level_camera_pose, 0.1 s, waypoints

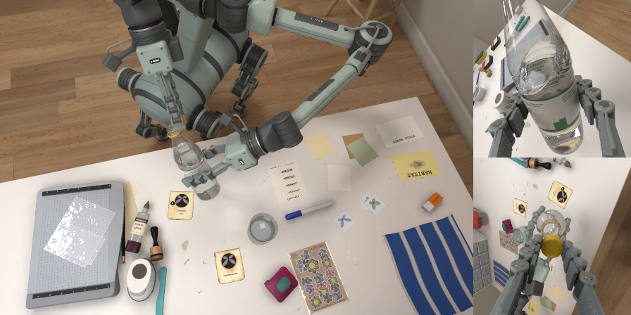R -95 579 324, 22 85 -48, -16 52 84, 30. L -72 707 249, -84 51 -21, 6 46 89, 59. Camera 810, 4 93 37, 100 -5 0
R476645331522585452484552584030 L482677312416551479506546589059

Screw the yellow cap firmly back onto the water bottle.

R476646330522585452565524572020 L482675313416550479506548587054
